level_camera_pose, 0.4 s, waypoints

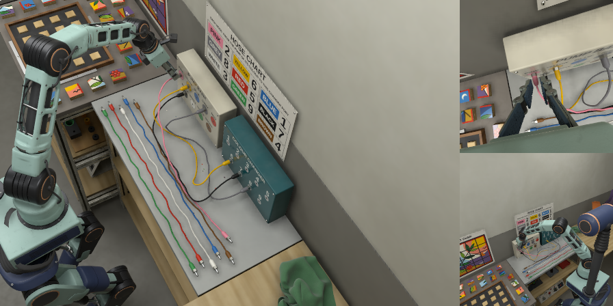R -120 1383 1270, 37 91 22, 50 0 -86, 21. Base. Camera 1543, 5 83 56, 100 -6 0
R470846567537591522550500414021 B500500500

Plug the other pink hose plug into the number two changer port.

R474839548539591516536500407021
